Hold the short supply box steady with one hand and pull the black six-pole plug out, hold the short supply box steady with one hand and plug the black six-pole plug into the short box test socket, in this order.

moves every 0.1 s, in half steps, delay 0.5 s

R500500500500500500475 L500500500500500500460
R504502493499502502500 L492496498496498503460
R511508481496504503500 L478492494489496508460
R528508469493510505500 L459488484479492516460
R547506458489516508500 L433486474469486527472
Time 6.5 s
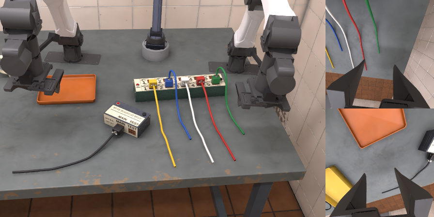C541 R426665459501600501600499496075 L572667452499600500600501496075

R567504448485522508500 L408480464462484537500
R581502444482526509500 L389474453457482543500
R586502446480530508500 L377472447458482551500
R588504447480532508500 L373472445460484554500
R591508451483534507500 L372472449464484556500
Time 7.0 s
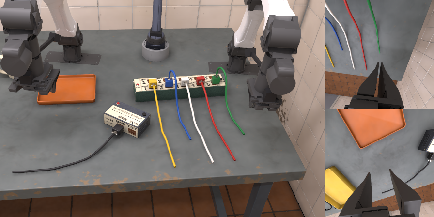C541 R427665458501600500600499495050 L570667452496600497600504497000

R593512454483536507500 L373468454468486558500
R595518455484536506500 L374464461471490559500
R598524459485536504500 L374460467475492561500
R600528460485536504500 L377460474479496561500
R602532459485536504500 L378460481482498560500
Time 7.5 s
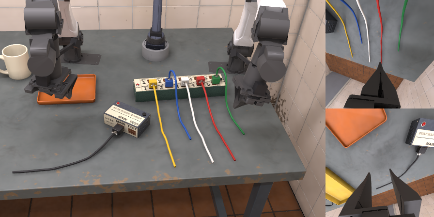C541 R441664452497600492599502484050 L554665446477595478597525503000

R606536460486536502500 L380466491489500559500
R607542463486536502500 L385472499493502559500
R601546467486534502500 L388488506501504558500
R588546474488532503500 L392506512509506555500
R571540477490528502500 L396512516514508554500
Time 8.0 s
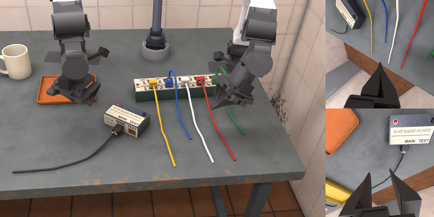C541 R457667448494599487595502470050 L537663442454583468587550503000

R553532479490524502500 L400516523517512553500
R536522477 L405520530519514552500
R521514479 L411526541523516549500
L417526551526516546500
L421522557526518546500
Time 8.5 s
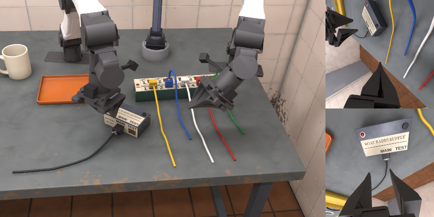C541 R473673445491598484590501457050 L521663443434568469571570503000

L432520558526518542500
L443520557526518537500
L457518548523516531500
L468512538519514525500
L478508527
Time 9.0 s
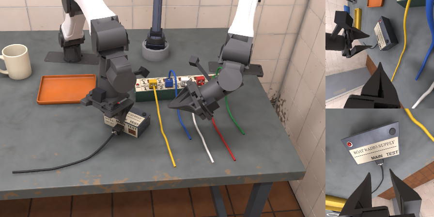C541 R477675444490598482587500451050 L508668449418554481554584507000

hold
hold
hold
L492510512
R503512484498498499500 L482510500501502503500
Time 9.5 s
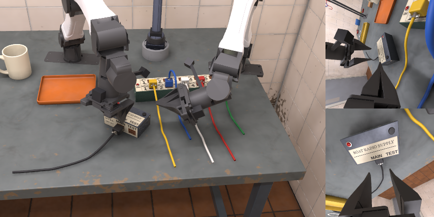C541 R477675444490598482587500451050 L501671456410543492542590514000

R500520482499496497500 L466510488497500501500
R495538488503494499500 L443520481495502502500
R491556496504492500500 L420530477491502500500
R496556500503490499500 L404538469488500501500
R497554505504490497500 L399542466484500501500
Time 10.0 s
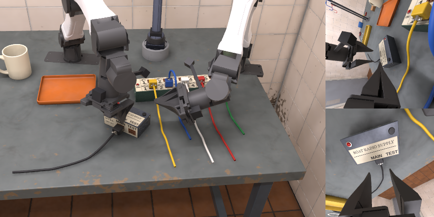C541 R477675444490598482587500451050 L500669456409540493539591513000

R503554504502490496500 L409548467485498504500
R510554498500488496500 L425552468486498502500
R510560498500490496500 L451554474
R511566501504490497500 L471552482489496499500
R510562503 L491542487494494495500
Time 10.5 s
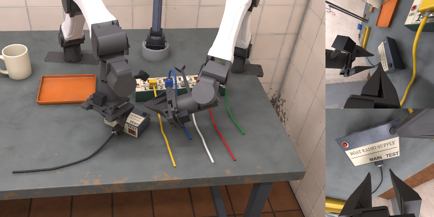C541 R476680444490598483588501453050 L490674455408540496539591510000

R510554503504492497500 L504542491500492487500
R507548504 L513564500507490477500
R505542504 L522586506513488469500
L522592509
hold
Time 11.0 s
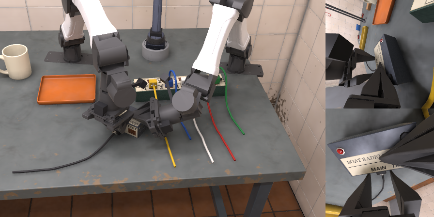C541 R476687445491598483590501456050 L482681454408539495539592506000

L522590509515488469500
hold
hold
R502526510506498501460
R502526510506498501460
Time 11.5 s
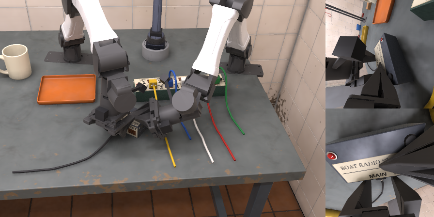C541 R477690444492598482591500458050 L482681453408539494539592505000

R502526510506498501461
hold
hold
hold
R487506472489504504500 L546644538528486451500
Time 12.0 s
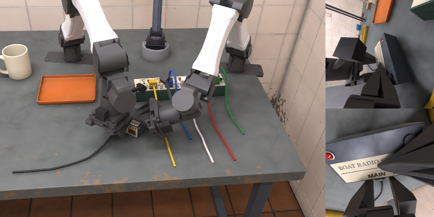C541 R477690444492598482591499458025 L482681453408539494539592505000

R473488436472512507500 L568692566541486433500
R451474396456530508500 L587724587549486422500
R434464361442548510500 L599744602555486414500
R427458344435552511500 L600746604556488412500
R424454336432548511500 L602746605
R436456344434516517500
R447456354439488521500 L599740602557486414500
R449458357440480522500
R448458357440486522500
R437456347437522516500
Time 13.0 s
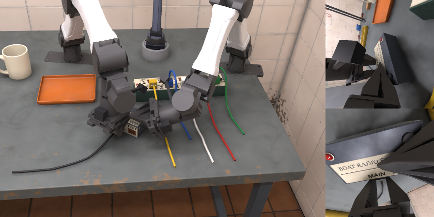C541 R476690443491598482588500453024 L482683455409541495540591506000

R425456339433556510500
R422456335431562509500
R424456336433556510500
R437456347437524516500
R448458357440490522500
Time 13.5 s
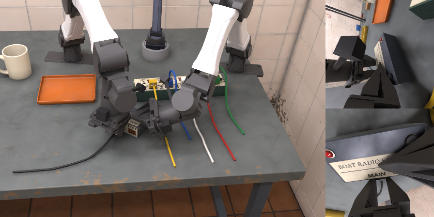C541 R476690443492598480592500461024 L482683455409541495541591505000

R450458360442480523500
R448458357440486522500
R437458347437520516500
R424456336433556510500
R420456334432562507500
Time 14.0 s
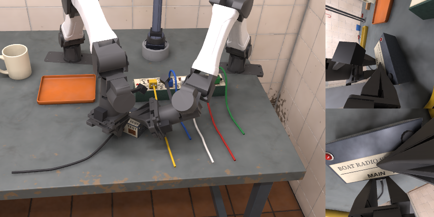C541 R475690443491598481589500454024 L482683455409541495541591505000

R424456336434558508500
R436458349438524514500
R448460361443488521500 L600740600
R451460363443480521500
R449460362443486521500
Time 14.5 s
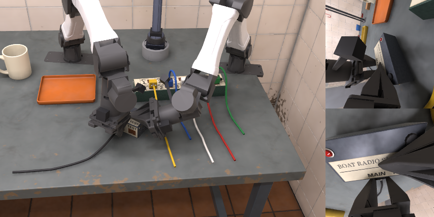C541 R476690442491598480590500457024 L482683455409541495541591505000

R439460355441520516500 L599740599
R429460350438554508500
R428462347438560508500 L599740597
R430462348438556508500
R445464362445520513500
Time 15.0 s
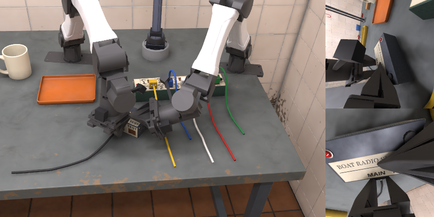C541 R476690442492598479592500460024 L482683455409541495541591505000

R458466375449486518500 L598740596
R461466379450476520500 L598740596555484415500
R461468383453480519500 L597736594554484417500
R468478406463496511500 L586720580548484423500
R477488433475514506500 L573692560541484433500
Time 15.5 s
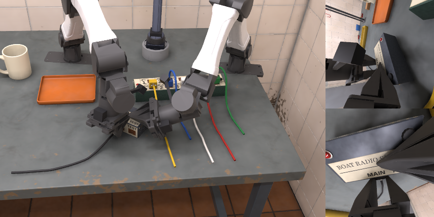C541 R475690442491598481588499453024 L482683455409541495541591506000

R486494460486516502500 L548636534527486453500
R494498479494514499500 L528584511517488470500
R495500482 L524576510515488474500
R495500482 L523574511
R495500482494510499500 L523576511517490475500
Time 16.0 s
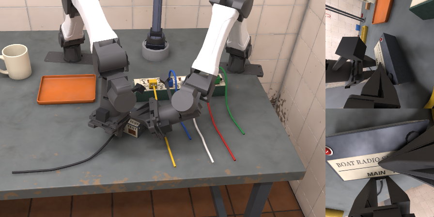C541 R476690442492597479593499462024 L482683454409541495541591506000

hold
L524580514
R493498479 L525588517518490471500
R487496467488510501500 L539622530525488459500
R477492451483516503500 L556664550534488443500
R463486422471532504500 L576706573544486428500
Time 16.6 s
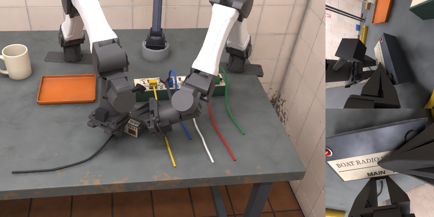C541 R476690442492598480591499459024 L482681453409540494540592504000

R448480392460548505500 L593742592551486414500
R442476381454550507500 L598746596554486413500
R445474375454540509500 L600746596
R460476391459506511500 L598744595
R473480409466474515500 L598740592553484414500
R475480414466466515500
R473480414466474515500
R464482409464510509500 L592728585548484419500
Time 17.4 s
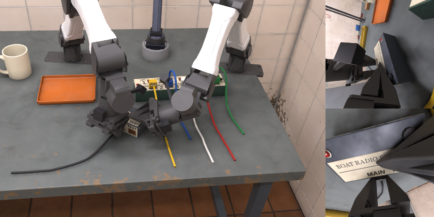C541 R475690442491598481588499452024 L482682454409541495541591504000

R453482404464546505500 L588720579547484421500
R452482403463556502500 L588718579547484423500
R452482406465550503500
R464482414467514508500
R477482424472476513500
